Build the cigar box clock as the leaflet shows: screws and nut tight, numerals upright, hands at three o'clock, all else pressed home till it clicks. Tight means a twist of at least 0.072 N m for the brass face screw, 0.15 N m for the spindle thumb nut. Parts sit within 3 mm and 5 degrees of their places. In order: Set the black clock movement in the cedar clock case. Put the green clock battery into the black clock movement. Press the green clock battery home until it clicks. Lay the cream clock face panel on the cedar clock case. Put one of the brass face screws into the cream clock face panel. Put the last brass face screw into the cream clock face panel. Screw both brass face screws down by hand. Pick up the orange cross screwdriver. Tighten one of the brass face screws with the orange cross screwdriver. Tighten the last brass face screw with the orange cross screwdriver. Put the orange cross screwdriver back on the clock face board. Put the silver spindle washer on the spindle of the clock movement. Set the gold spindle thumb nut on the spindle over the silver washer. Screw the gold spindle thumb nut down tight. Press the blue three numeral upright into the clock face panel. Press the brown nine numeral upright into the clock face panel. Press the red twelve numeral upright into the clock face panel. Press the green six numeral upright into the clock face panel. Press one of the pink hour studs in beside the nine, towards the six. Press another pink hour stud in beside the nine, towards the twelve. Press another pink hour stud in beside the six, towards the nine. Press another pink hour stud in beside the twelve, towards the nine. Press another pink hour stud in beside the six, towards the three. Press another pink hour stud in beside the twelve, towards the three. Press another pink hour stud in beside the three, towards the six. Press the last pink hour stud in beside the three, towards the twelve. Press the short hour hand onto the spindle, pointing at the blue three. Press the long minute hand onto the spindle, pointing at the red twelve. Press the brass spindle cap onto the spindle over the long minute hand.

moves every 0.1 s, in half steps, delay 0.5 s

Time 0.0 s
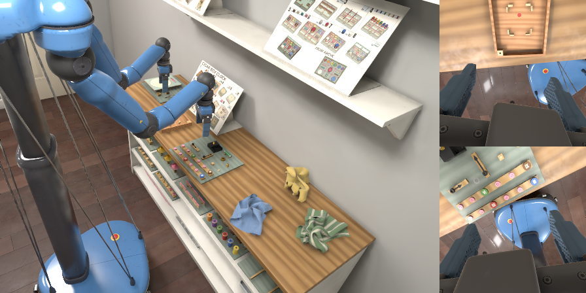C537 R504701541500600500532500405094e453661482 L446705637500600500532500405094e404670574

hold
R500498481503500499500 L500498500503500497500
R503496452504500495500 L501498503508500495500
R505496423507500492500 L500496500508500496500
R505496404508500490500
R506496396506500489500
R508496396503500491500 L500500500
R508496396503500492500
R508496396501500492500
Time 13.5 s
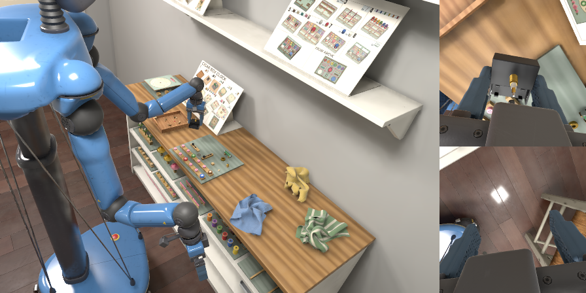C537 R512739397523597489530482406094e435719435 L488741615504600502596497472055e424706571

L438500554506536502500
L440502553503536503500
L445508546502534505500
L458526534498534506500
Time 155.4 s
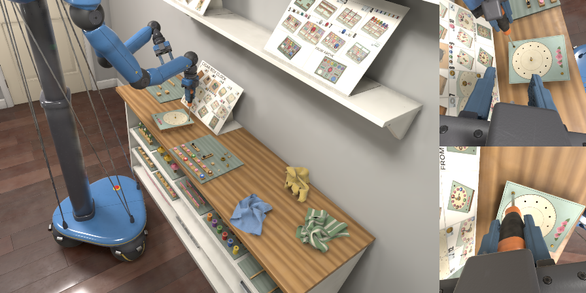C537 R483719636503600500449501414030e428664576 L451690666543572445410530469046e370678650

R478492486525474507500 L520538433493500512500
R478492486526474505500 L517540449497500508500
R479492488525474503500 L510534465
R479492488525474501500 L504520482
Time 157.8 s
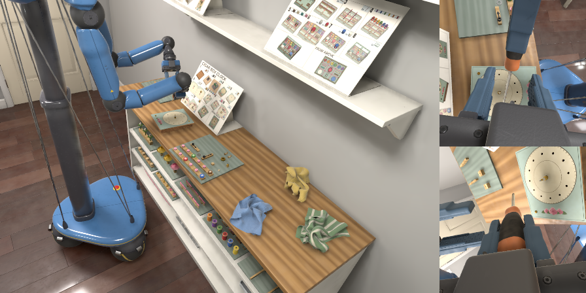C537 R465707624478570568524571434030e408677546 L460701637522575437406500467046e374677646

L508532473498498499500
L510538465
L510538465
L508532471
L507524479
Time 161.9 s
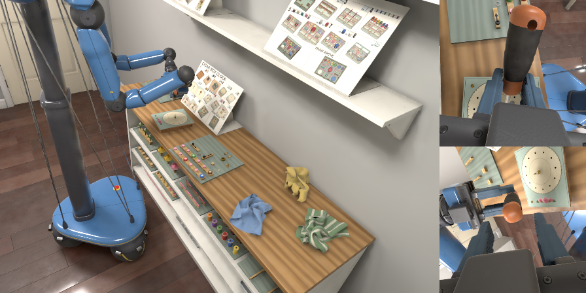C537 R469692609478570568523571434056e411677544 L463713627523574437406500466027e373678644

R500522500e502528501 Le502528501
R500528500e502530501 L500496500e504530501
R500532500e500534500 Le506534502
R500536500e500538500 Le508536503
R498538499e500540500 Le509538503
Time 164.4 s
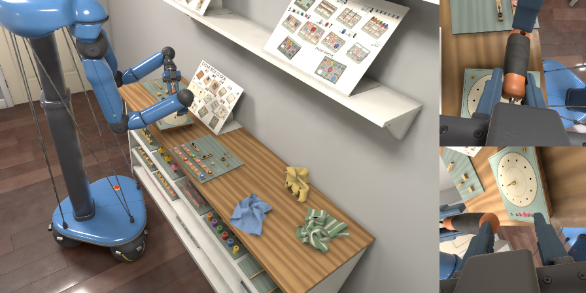C537 R469719609478570568523571434056e411705544 L462714631525576440409497458028e378704646

L487518548505468517500
L487518548505468515500
L485518548505468515500
L483518547505468515500
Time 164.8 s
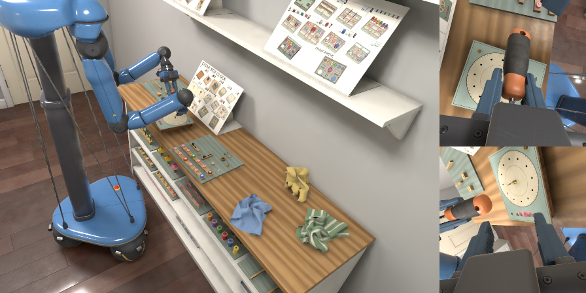C537 R469720609478570568523571434056e411705544 L459719642530581450423489437028e373705646

L483518547505468515500
L485518548505468515500
L485518548505468515500
L483518547505468515500
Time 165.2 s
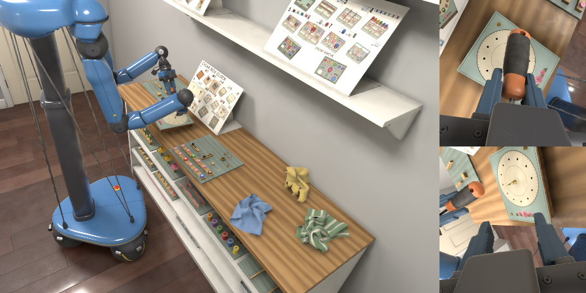C537 R469720609478570568523571434056e411705544 L456723653531586460443483419028e371705646

L483518547505468515500
L484518545503468514500
L484518545503468514500
L483518547505468515500
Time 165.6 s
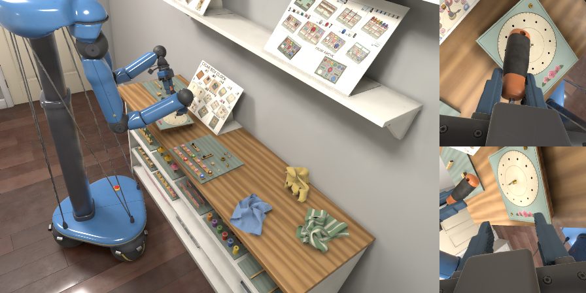C537 R469720609478570568523571434056e411705544 L452727663530591471467481407028e370705646

L484516545505468515500
L484516545503468514500
L482518544503468516500
L482518544505468517500
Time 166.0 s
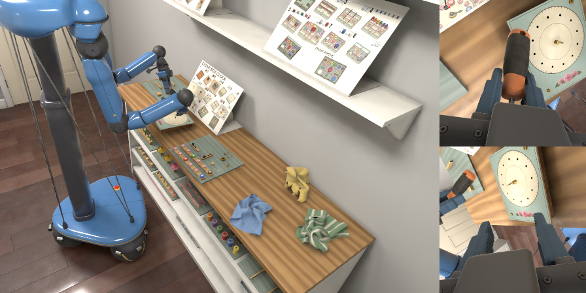C537 R469720609478570568523571434056e411705544 L448732674526595481493482402028e370705647

L482516543505468517500
L486518546503468516500
L492520550503470516500
L513524558503472516500
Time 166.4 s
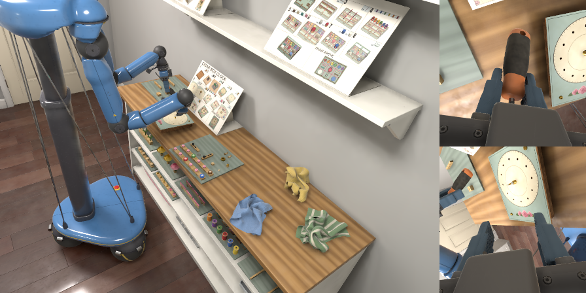C537 R469720609478570568523571434056e411705544 L444736685517598490523486404028e371705648

L536528564503476514500
L560528564502486507500
L574528561
L580530556
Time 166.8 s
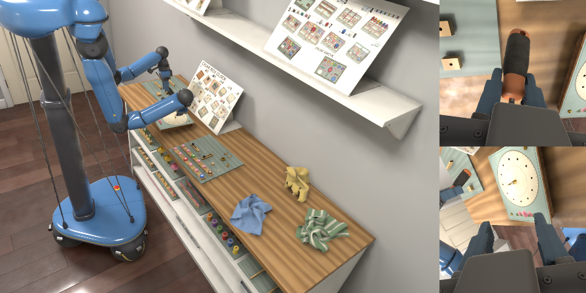C537 R469720609478570568524571434056e411705544 L442741696506600495547492412028e375704652

L574540548503500499500
L552566532
L530588517
L516580510
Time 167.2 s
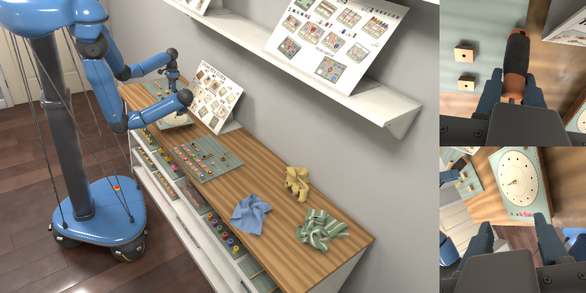C537 R469719609478570568524571434056e411705544 L455746710501600495555495416029e389698663

L510532508
hold
L494496494
L495496496
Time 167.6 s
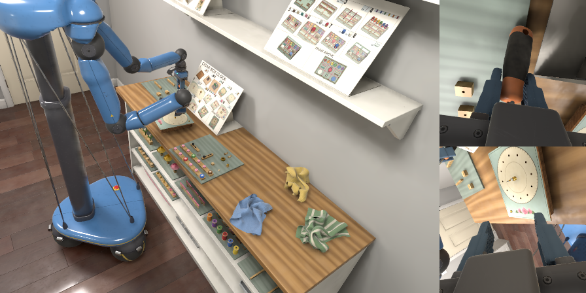C537 R468719607479570568524571434056e410705544 L463754714503600496555495416028e399692670

L494498506502500501500
L491504514503498503500
L488506515505498504500
L486502514506498502517
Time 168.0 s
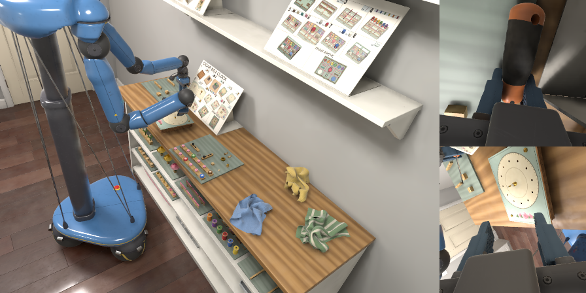C537 R469719609478570568524571434056e411705545 L464758715502600496555496417027e400692670

L487500506
hold
hold
hold
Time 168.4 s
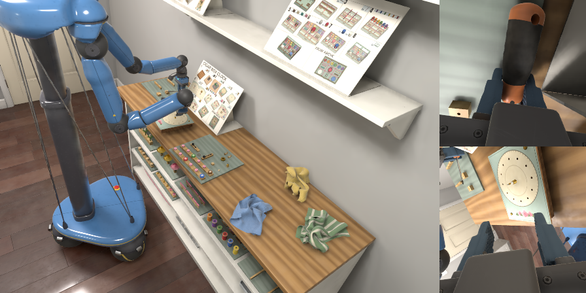C537 R469720609478570568523571434056e411705544 L463759718501600499556499417027e399692670

hold
hold
hold
hold
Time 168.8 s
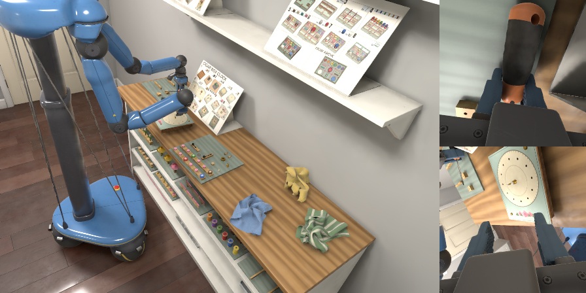C537 R469720609478570568524571434056e411705544 L461759719500600500556500417042e398693670

hold
R514514484495494492474 L500478500
R529528468487488483500 L496456501
R537534458483486477500 L473454503
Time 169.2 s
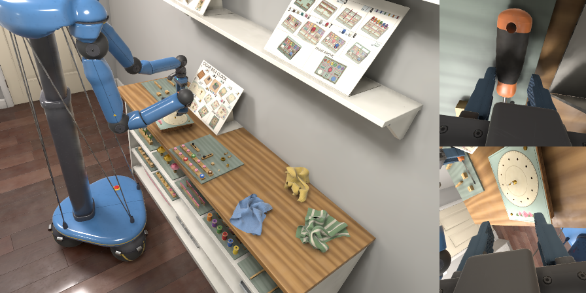C537 R469720609478570568523571434056e411705544 L461759719500600500556500417044e398693670

R538538454481486476500 L447462506
R538538454481484476500 L421470507
R538538454480484478500 L401476509
R538536454480482480500 L393480508503500499500
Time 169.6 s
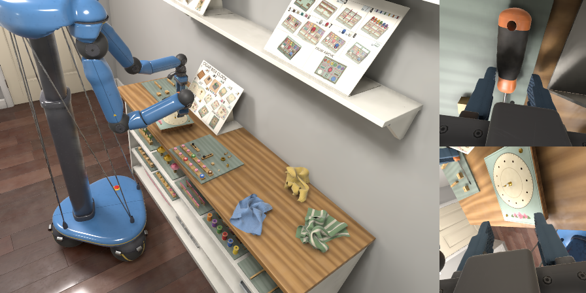C537 R473724604481576562533564431056e412705545 L460753719500600500556500417044e397693670

R535536455480480480500 L393484508503500497500
R535536455479480482500 L394486506503500499500
R537534456478480484500 L392484505504500499500
R537532458478478486500 L391484507504500499500
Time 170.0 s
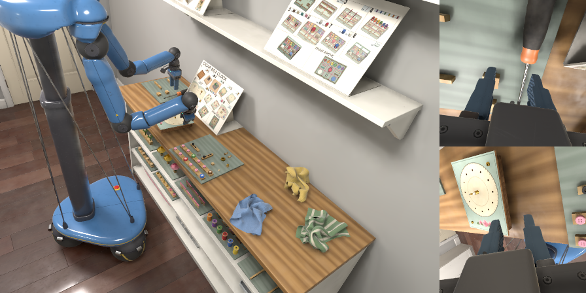C537 R481731595487586550550549429030e415704545 L445747720500600500556500417044e387699666

R535532457477476487500 L395486509504500499500
R532532458479476488500 L408488507
R532532458478476490500 L428490504503500499500
R531534460477476492500 L461494503
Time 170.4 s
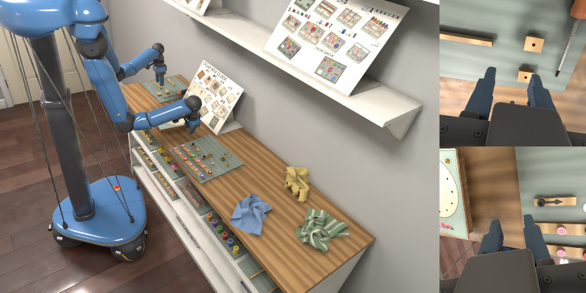C537 R490740584493594532568528433030e418703545 L418743722503600504556501417044e373704657

R527534465477476492500
R520536473479478493500 L499500502
R512534483481480495500
R505520493489488496500
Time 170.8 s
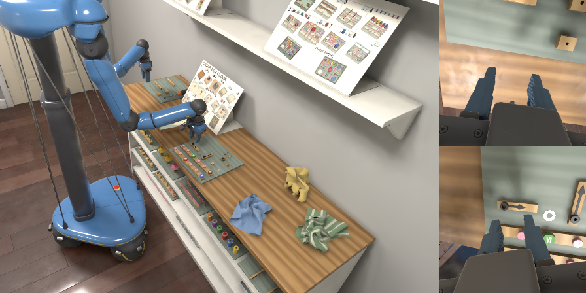C537 R497748575496599515582512444030e423702546 L400740723505600506556502417044e365705651

hold
R498498499500500500500 L498500499
hold
R501502498
